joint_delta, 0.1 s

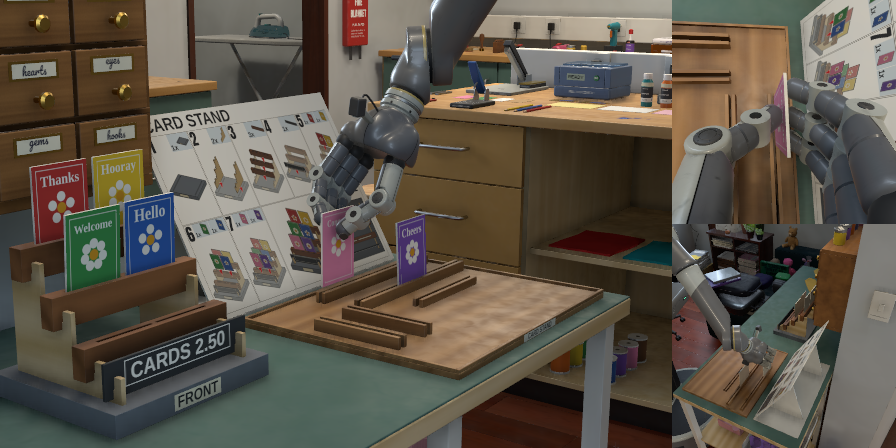R joints 39 44 7 97 29 58 -60, 630 -182 117, 33 50 -80, 91 -40 12, 0, tips 0 -13 176, 30 9 178, 0 9 178, -30 9 178. Torso joints 761. Base. Camera 174 1230 448, 30 -93 -22, -95 -31 0

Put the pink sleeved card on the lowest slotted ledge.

R497493503512506492502500t500509496i500495498m500495498r500496498 B500500500
